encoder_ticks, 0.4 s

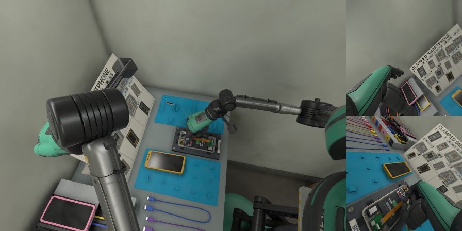R joints -2 43 -3 116 54 -67 -16, 425 -254 885, 0 1 -100, 81 58 0, 0, tips 18 39 105, 19 54 106, 6 43 73, -10 40 66, -21 39 59. L joints 90 9 -46 70 39 -103 39, 603 40 1254, 0 0 -100, -100 0 0, 96, tips 15 12 123, 21 -106 124, 4 -106 125, -13 -107 122, -28 -104 102. Torso joints 323. Base. Camera 377 127 1617, 20 -51 -84, -94 -35 -1
2029,2540,2016,3370,2667,1286,1861,0,18,39,105,19,54,106,6,43,73,-10,40,66,-21,39,59,3071,2146,1529,2844,2494,877,2490,96,15,12,123,21,-106,124,4,-106,125,-13,-107,122,-28,-104,102,323,0,0,2048

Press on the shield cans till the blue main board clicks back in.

2120,2558,1958,3280,2813,1253,1646,0,17,37,106,18,57,108,6,43,74,-10,40,66,-21,39,60,3071,2146,1529,2844,2494,877,2490,96,15,12,123,21,-106,124,4,-106,125,-13,-107,122,-28,-104,102,323,0,0,2048
